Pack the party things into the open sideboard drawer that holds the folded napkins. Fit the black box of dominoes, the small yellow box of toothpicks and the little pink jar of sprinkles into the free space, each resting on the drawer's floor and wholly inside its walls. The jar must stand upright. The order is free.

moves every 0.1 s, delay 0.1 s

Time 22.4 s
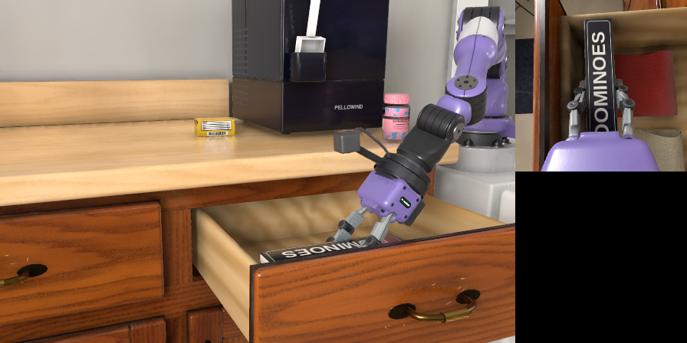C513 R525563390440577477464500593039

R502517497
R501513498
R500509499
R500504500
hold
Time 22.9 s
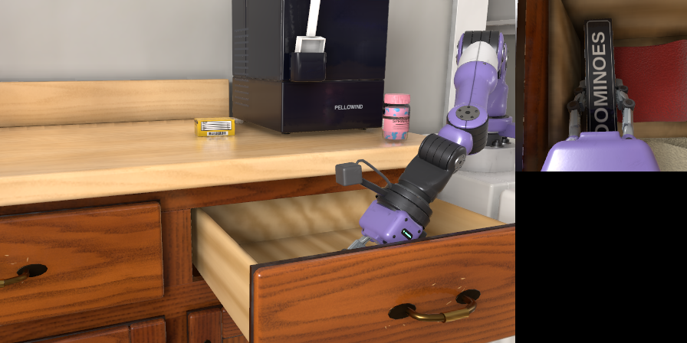C513 R526570389440577477464500593039

hold
R500500500500500500510
R500500500500500500505
hold
hold
hold
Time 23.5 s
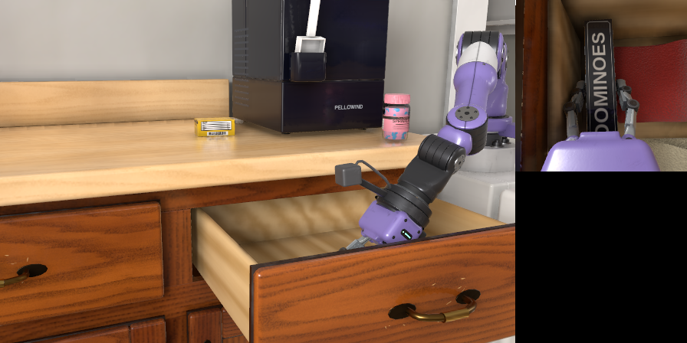C513 R526570389440577477464500593045

hold
hold
hold
R500492500
R500481500
R499469501500502501500
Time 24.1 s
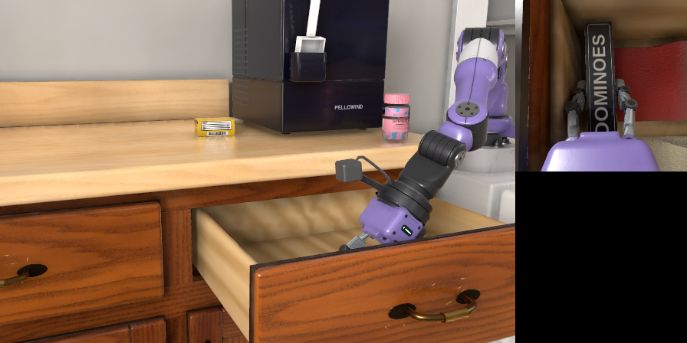C513 R526566389440577477464500593044

R498461504500505502500
R494457513500509502500
R489456522501512503500
R485460530501514504500
R482465536501515504500
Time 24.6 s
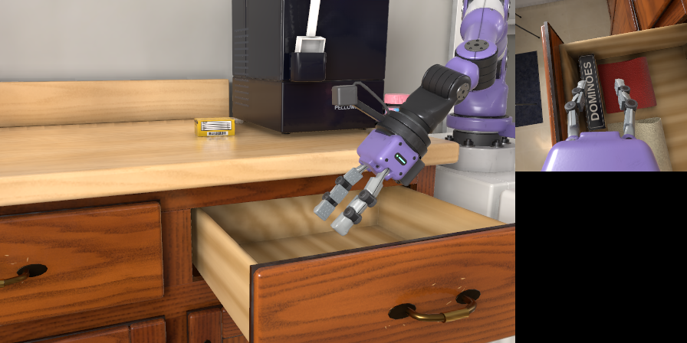C513 R522543398433574488480498598044

R480469540501515504500
R480471541501514504500
R479473542501514504500
R479475544501515504500
R478477545501515504500
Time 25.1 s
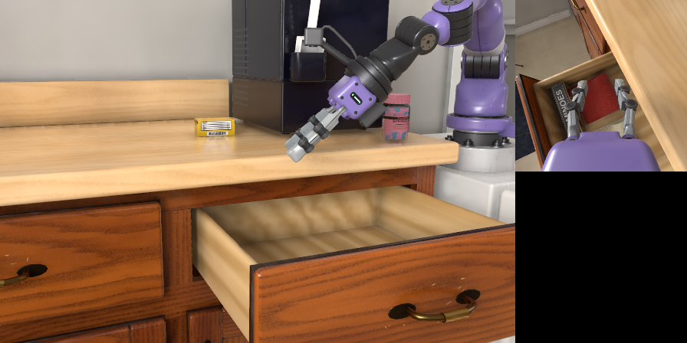C513 R511528421428569507507497600044

R478478545501515505500
R478479545501514505500
R478479546501514504500
R478480546501515504500
R478482546501515504500
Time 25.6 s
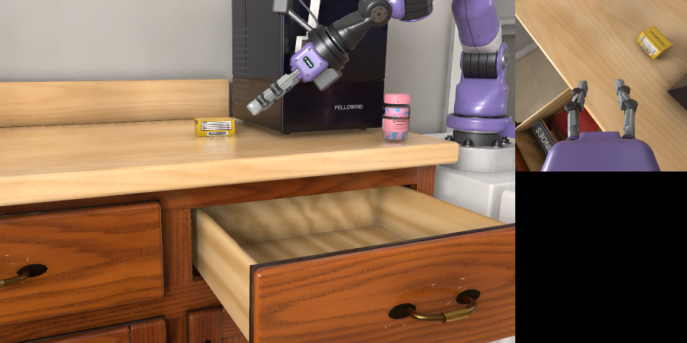C513 R500516446427563528533497594044

R478483546501514504500
R478484546501514504500
R478486544500514504500
R479490541501513504500
R484497532501510504500
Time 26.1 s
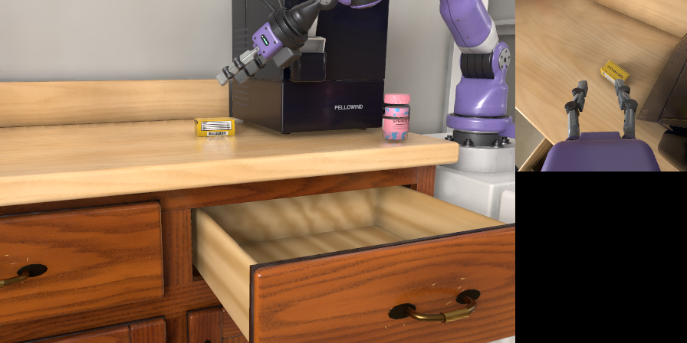C513 R489508470433558546556499583044

R489502521501506503500
R494502509500503501500
R498501503
hold
hold
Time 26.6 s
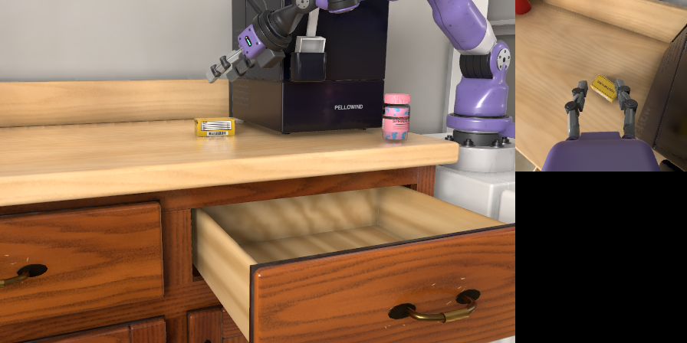C513 R486508476435556551561500579044

R497507502501500501463
R493514506
R492517509
R492518510
R491519509499501499500
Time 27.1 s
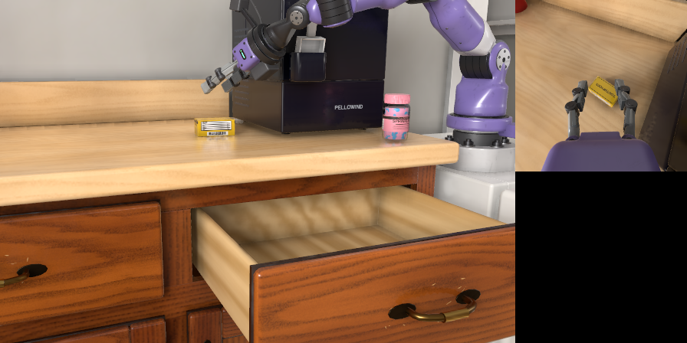C513 R483515480434555551561500579030

R491519508
R494517507
R496515504
R497512502
R499508500
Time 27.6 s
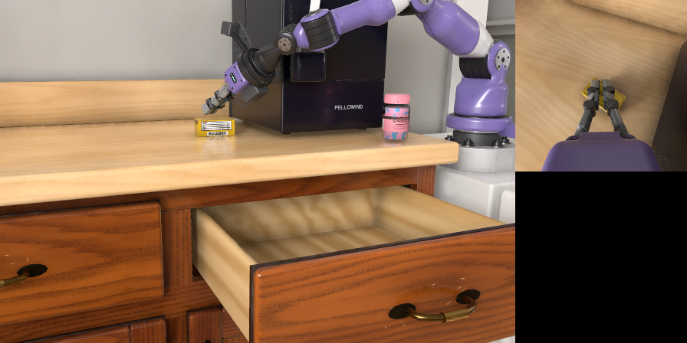C513 R479524483435556551562500578004

R505504495499500499500
R511501488497500496500
R518501482496500494500
R522501478495500493500
R524501476494500492500
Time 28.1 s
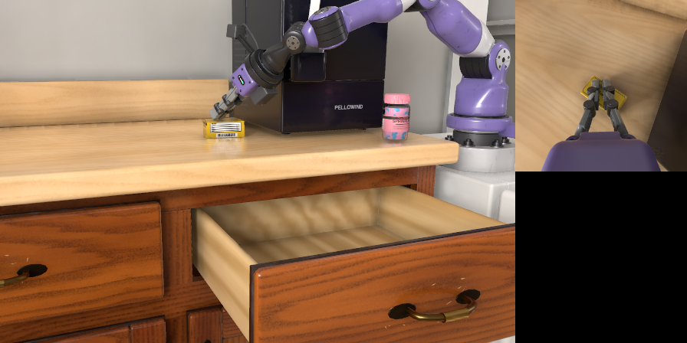C513 R486525475439564548562500578003

R525501476494500491500
R525501475494500491500
R525501475493500491500
R525501475493500491500
R525501475494500491500
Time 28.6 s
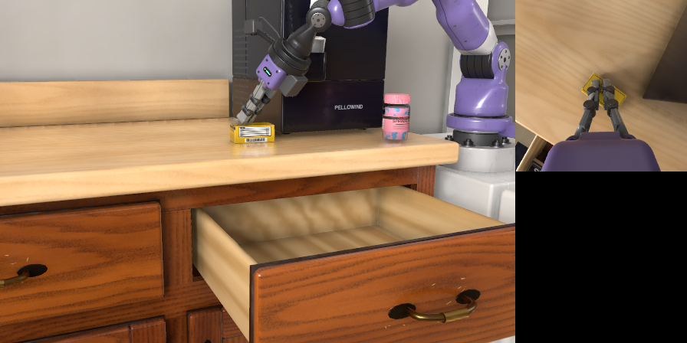C513 R499525462450578539562500578004

R524501476494500491500
R522501478494500492500
R518501483496500494500
R512500488497500496500
R506493494
